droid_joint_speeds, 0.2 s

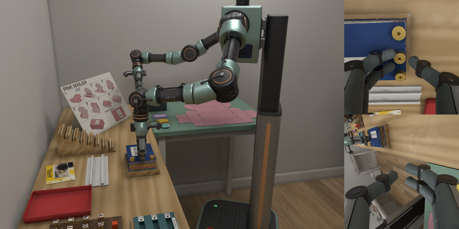R joints 51 -8 39 45 -103 79, 577 15 215, -31 71 -63, 25 -58 -78, 10, tips 0 -14 146, 12 13 146, -12 13 146. L joints -9 56 92 56 -81 -67, 384 523 93, 0 0 -100, -37 93 0, 20, tips 0 19 146, 12 -17 146, -12 -18 147. Torso joints 824. Base. Camera -32 1619 668, 24 -91 -33, -97 -25 -1

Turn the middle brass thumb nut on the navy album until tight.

[0.00, 0.00, 0.00, 0.00, 0.00, 0.00, 0.92, 0.000, 0.000, 0.000, 0.000, 0.000, 0.000, 0.000, 0.000, 0.000, -0.04, 0.03, 0.01, 0.07, 0.04, 2.09, 0.84, 0.000, 0.000, 0.000, 0.000, -0.001, 0.006, 0.000, 0.000, 0.000, 0.000, 0.000, 0.000, 0.00]
